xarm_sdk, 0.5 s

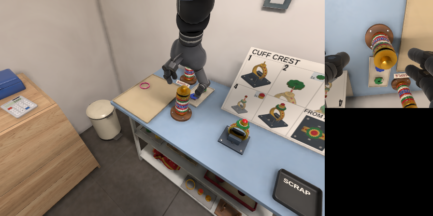R 580 67 210, 23 3 -97, 42 90 12, 93, tips 0 -59 177, 15 56 178, -15 57 178. Camera 134 19 532, 68 20 -71, 28 -96 0
arm.set_servo_cartesian([579.7, 66.9, 210.1, 172.8, 11.1, 153.6])
arm.set_gripper_position(518)
arm.move_thumb(0.0, -59.2, 177.0)
arm.move_index(15.2, 55.8, 177.7)
arm.move_middle(-15.2, 56.5, 178.1)

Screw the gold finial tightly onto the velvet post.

arm.set_servo_cartesian([541.7, 63.3, 226.5, 167.3, 19.3, 152.1])
arm.set_gripper_position(504)
arm.move_thumb(0.0, -57.1, 176.6)
arm.move_index(15.2, 55.5, 177.4)
arm.move_middle(-15.2, 55.3, 178.2)
